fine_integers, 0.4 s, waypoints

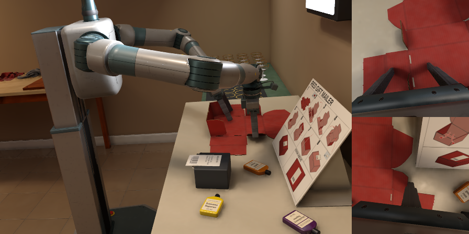R 661 -195 42, 6 3 -100, -27 -96 -4, 0. L 623 129 18, 37 -8 -93, -22 -98 0, 116. Base. Camera 321 -1438 632, 2 93 -36, 99 -6 -11
66123,-19537,4209,-30751,4210,-806,0,62320,12911,1824,30234,-3397,5901,11590,0,0,0

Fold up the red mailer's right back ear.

67674,-13604,6823,-29204,3336,-278,0,62293,12846,834,30276,-3460,5810,11611,-10,12,8
